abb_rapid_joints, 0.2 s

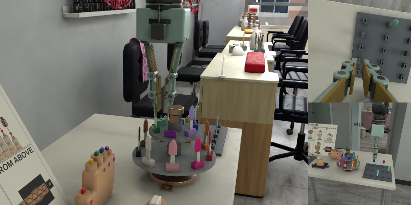R joints 23 40 103 1 37 67, 737 -291 953, -1 1 -100, -100 -1 1, 13. Torso joints 146. Camera 515 586 1215, 26 -93 -28, -96 -27 2
MoveAbsJ [22.5,40.1,103.4,0.7,37.2,66.5], vmax, fine, tool0;
g_MoveTo 13.0;
Set_torso [146.0];

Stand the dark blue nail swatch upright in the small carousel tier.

MoveAbsJ [22.5,39.9,104.0,0.3,36.1,67.0], vmax, fine, tool0;
